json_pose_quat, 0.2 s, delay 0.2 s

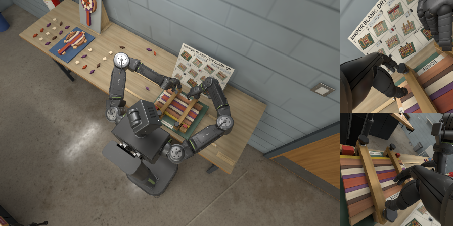R 505 -76 150, 0 0 -100, -57 82 0, 50, tips 13 8 104, 20 70 105, 5 71 106, -8 34 55, -18 33 50. L 506 75 151, 0 -1 -100, -100 -1 0, 50, tips 12 -8 104, 20 -70 105, 5 -70 105, -8 -34 56, -18 -33 50. Base. Camera -108 -295 1355, 33 22 -92, 56 -83 0
{"right": {"position": [0.505, -0.076, 0.150], "rotation": [0.001, 0.299, -0.954, 0.002], "gripper": 0.050, "thumb": [0.013, 0.008, 0.104], "index": [0.020, 0.070, 0.105], "middle": [0.005, 0.071, 0.106], "ring": [-0.008, 0.034, 0.055], "little": [-0.018, 0.033, 0.050]}, "left": {"position": [0.506, 0.075, 0.151], "rotation": [0.003, 0.709, -0.705, 0.002], "gripper": 0.050, "thumb": [0.012, -0.008, 0.104], "index": [0.020, -0.070, 0.105], "middle": [0.005, -0.070, 0.105], "ring": [-0.008, -0.034, 0.056], "little": [-0.018, -0.033, 0.050]}, "base": [0.000, 0.000, 0.000]}

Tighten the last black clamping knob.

{"right": {"position": [0.505, -0.076, 0.151], "little": [-0.018, 0.033, 0.049]}, "left": {"position": [0.505, 0.075, 0.151], "rotation": [0.002, 0.709, -0.705, 0.002], "index": [0.020, -0.071, 0.105], "ring": [-0.008, -0.034, 0.055], "little": [-0.017, -0.033, 0.049]}, "base": [0.047, 0.000, 0.003]}
